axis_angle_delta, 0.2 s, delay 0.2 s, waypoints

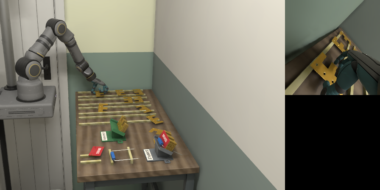R 433 271 858, -2 0 -100, 100 1 -2, 33, tips 12 8 92, 13 71 92, 5 36 62. Base. Camera 321 -1751 1626, 17 92 -36, 98 -17 3

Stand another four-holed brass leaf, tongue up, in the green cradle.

position: 0.0 0.0 0.0; rotation: 0.04 -0.89 -0.46 0.5; gripper: 2.7; thumb: 0.1 0.5 -0.1; index: 0.0 -0.5 -0.1; middle: 0.0 0.0 0.0
base: 0.0 0.0 0.0
